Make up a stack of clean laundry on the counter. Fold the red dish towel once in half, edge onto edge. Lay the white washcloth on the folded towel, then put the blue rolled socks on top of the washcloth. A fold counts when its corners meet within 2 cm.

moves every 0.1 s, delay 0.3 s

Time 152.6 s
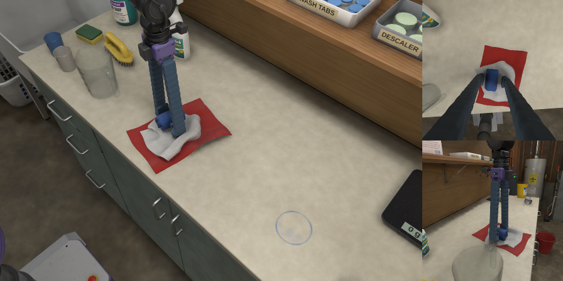C553 R459713430499600500557500418074e406519394

R500467499
R500457499500499500510
R498449495
R497446490500500501512
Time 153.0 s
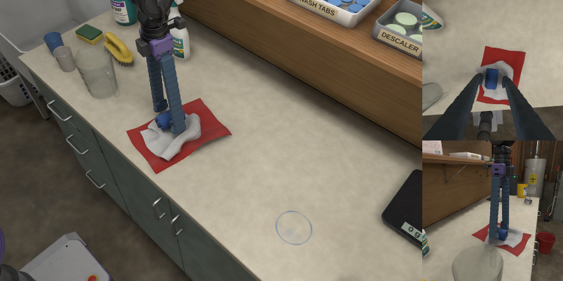C553 R459703429500600500557500418087e403514391

R497449486
R497453483499500501506
R496460484
R496469487
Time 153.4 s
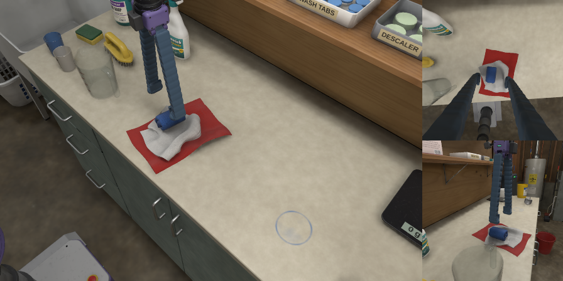C553 R459683426500600501558501418104e393502383

R498482492
hold
hold
hold
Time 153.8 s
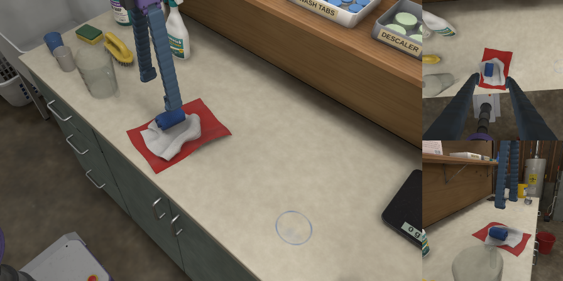C553 R457670421500600501558501418110e386495376

R499498499
hold
hold
hold
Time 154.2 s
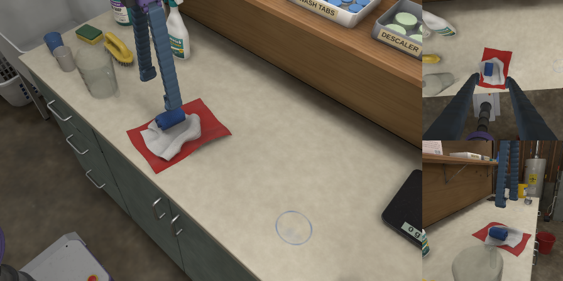C553 R457670421500600500558500418110e386496377

hold
hold
hold
hold
